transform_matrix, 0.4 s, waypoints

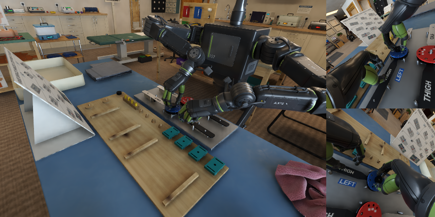R 453 28 64, 1 -1 -100, 98 -18 1, 22, tips 15 28 124, 25 65 125, 6 66 126, -10 43 56, -22 42 51. L 472 136 49, 0 -35 -94, -71 66 -25, 24, tips 15 -28 124, 24 -67 125, 6 -67 125, -10 -40 66, -21 -39 60. Base. Camera 906 457 440, -57 -62 -55, -76 65 4
right matrix: 0.177 0.984 0.006 0.453 0.984 -0.177 -0.007 0.028 -0.006 0.007 -1.000 0.064; gripper: 0.022; thumb: 0.015 0.028 0.124; index: 0.025 0.065 0.125; middle: 0.006 0.066 0.126; ring: -0.010 0.043 0.056; little: -0.022 0.042 0.051
left matrix: -0.701 -0.713 0.005 0.472 -0.669 0.656 -0.350 0.136 0.246 -0.249 -0.937 0.049; gripper: 0.024; thumb: 0.015 -0.028 0.124; index: 0.024 -0.067 0.125; middle: 0.006 -0.067 0.125; ring: -0.010 -0.040 0.066; little: -0.021 -0.039 0.060
base: 0.000 0.000 0.000

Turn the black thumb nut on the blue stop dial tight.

right matrix: -0.601 0.799 0.000 0.454 0.799 0.601 -0.005 0.027 -0.004 -0.003 -1.000 0.064; gripper: 0.034; thumb: 0.015 0.021 0.124; index: 0.025 0.070 0.125; middle: 0.006 0.071 0.126; ring: -0.010 0.041 0.062; little: -0.021 0.040 0.056
left matrix: -0.701 -0.713 -0.002 0.470 -0.669 0.659 -0.345 0.137 0.247 -0.241 -0.939 0.036; gripper: 0.042; thumb: 0.007 -0.010 0.124; little: -0.021 -0.039 0.059
